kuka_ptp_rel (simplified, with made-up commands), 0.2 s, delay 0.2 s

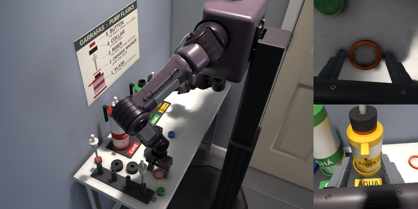R joints 2 37 -90 104 76 -28 27, 339 -116 169, 87 2 -48, 2 -100 0, 50. L joints 47 58 -127 100 -16 -30 -154, 185 295 14, 0 0 -100, 100 -2 0, 69. Torso joints 940. Base. Camera -156 964 1111, 35 -66 -67, -88 -47 0

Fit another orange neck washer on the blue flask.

L: GRIP(48.1)
